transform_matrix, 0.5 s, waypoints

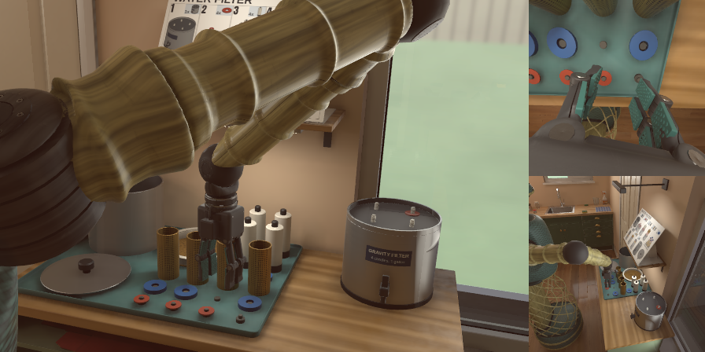R 633 -159 103, 0 -1 -100, -17 -99 1, 52. Base. Camera -293 -593 631, 89 33 -30, 36 -93 3
matrix: 0.985 -0.171 -0.003 0.633 -0.171 -0.985 -0.006 -0.159 -0.002 0.006 -1.000 0.103; gripper: 0.052
base: 0.000 0.000 0.000

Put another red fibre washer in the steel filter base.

matrix: 0.991 -0.136 0.000 0.620 -0.136 -0.991 0.000 -0.132 0.000 0.000 -1.000 0.067
